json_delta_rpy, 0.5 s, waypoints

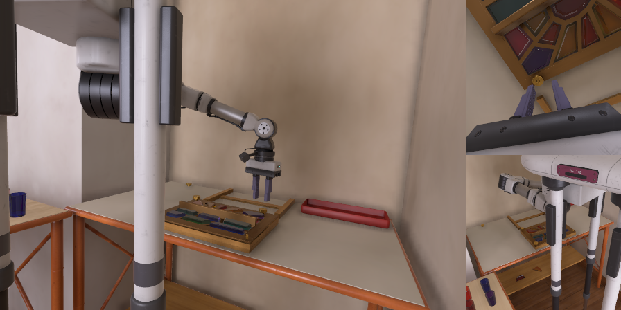R 578 -314 83, 0 0 -100, 50 86 0, 34. Base. Camera -271 -353 297, 98 16 -10, 17 -98 6

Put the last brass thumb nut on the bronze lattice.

{"arm": {"position": {"x": 134.8, "y": 133.7, "z": 12.0}, "rotation": {"roll": 0.2, "pitch": -0.2, "yaw": 13.1}}, "base": {"forward": 0.0, "left": 0.1, "turn_left": 0.0}}
